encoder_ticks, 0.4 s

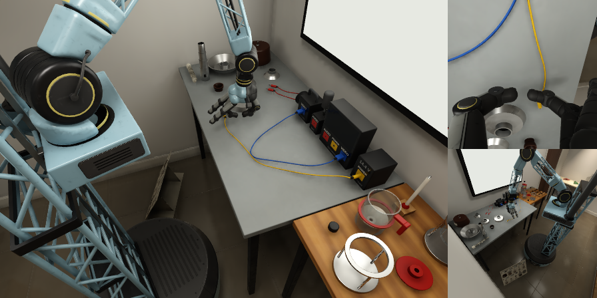R joints -17 51 -9 115 -135 -20 -9, 610 125 856, -3 12 -99, -92 39 8, 17, tips 0 -21 158, 30 125 157, 0 19 160, -30 124 157. Torso joints 646. Base. Camera 119 -599 1562, 33 61 -72, 84 -54 -6
1858,2630,1948,3361,517,1820,1945,17,0,-21,158,30,125,157,0,19,160,-30,124,157,646,0,0,2048

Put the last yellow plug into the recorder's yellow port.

1776,2636,1975,3357,475,1856,1924,17,0,-21,158,30,124,157,0,19,160,-30,125,157,646,0,0,2048
